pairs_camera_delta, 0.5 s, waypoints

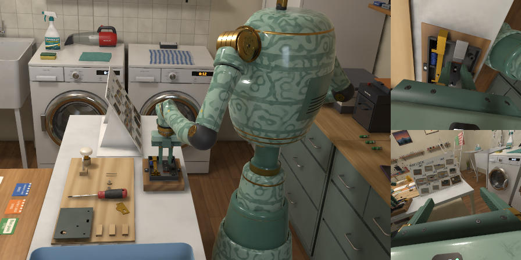R 201 -178 2143, -99 3 12, 10 -40 91, 110. L -117 119 1772, -6 91 42, 99 0 14, 23. Base. Camera 910, 6 -91 -41

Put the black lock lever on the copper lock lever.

L: position x=+0 y=+5 z=+2 rotation rx=-0.3 ry=-0.2 rz=+0.3 grip=+10 | base forward=+0 left=+0 turn_left=+0.0
